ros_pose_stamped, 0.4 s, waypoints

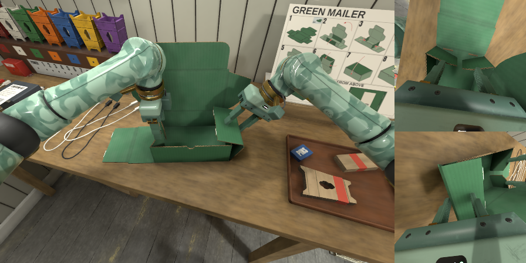R 524 -117 88, -1 56 -83, -2 83 56, 46. L 518 114 85, 0 1 -100, 100 1 0, 69. Base. Head 0 49. Camera 159 -1 468, 66 0 -75, 0 -100 0
right_pose: {position: {x: 0.5237, y: -0.1170, z: 0.0876}, orientation: {x: 0.009, y: -0.955, z: -0.295, w: 0.001}}
right_gripper: {position: 0.0461}
left_pose: {position: {x: 0.5181, y: 0.1141, z: 0.0855}, orientation: {x: -0.703, y: -0.711, z: -0.004, w: 0.001}}
left_gripper: {position: 0.0689}
base: {forward: 0.0000, left: 0.0000, turn_left: 0.000}
head: {pan: -0.002, tilt: 0.851}

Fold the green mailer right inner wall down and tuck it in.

right_pose: {position: {x: 0.5258, y: -0.0907, z: 0.0849}, orientation: {x: 0.023, y: -0.973, z: -0.226, w: -0.038}}
right_gripper: {position: 0.0431}
left_pose: {position: {x: 0.5188, y: 0.1148, z: 0.0735}, orientation: {x: -0.702, y: -0.712, z: 0.001, w: 0.003}}
left_gripper: {position: 0.0698}
base: {forward: 0.0000, left: 0.0001, turn_left: 0.001}
